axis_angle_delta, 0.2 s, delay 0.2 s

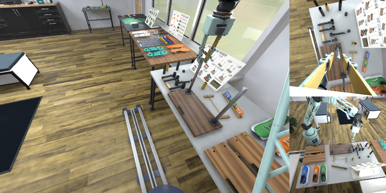R 835 356 355, 0 0 -100, 59 -81 0, 37. Base. Head 37 48. Camera 43 258 731, 53 41 -74, 61 -80 0

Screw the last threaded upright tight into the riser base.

rotation: -0.92 -0.12 -0.38 0.1; gripper: 0.1
base: 0.0 0.0 0.0
head: -0.1 0.0
